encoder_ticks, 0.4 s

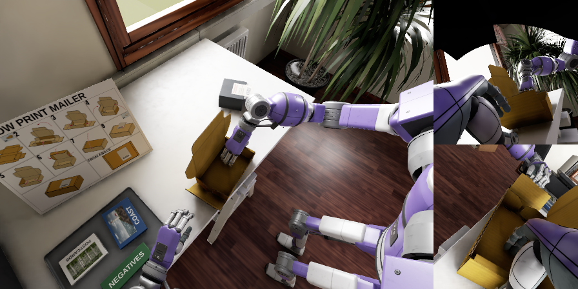R joints 58 32 -34 98 66 -77 -49, 483 -107 758, 5 -4 -100, 15 99 -3, 67, tips 15 5 124, 21 88 124, 4 87 125, -12 82 122. L joints 58 30 -9 52 118 -94 -85, 499 200 800, -6 -78 -63, -28 62 -74, 35, tips 15 -22 124, 21 -72 125, 4 -71 125, -13 -72 122. Torso joints 379. Base. Camera 380 273 1464, 23 -47 -85, -88 -48 3
2712,2416,1662,3158,2803,1169,1491,67,15,5,124,21,88,124,4,87,125,-12,82,122,2704,2394,1942,2644,3385,976,1080,35,15,-22,124,21,-72,125,4,-71,125,-13,-72,122,379,0,0,2048

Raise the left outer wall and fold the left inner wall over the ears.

2715,2411,1648,3150,2781,1165,1497,52,15,11,124,21,82,125,4,87,125,-12,82,122,2678,2373,1967,2596,3410,1017,1137,35,15,-21,124,21,-72,125,4,-71,125,-13,-72,122,378,0,0,2048
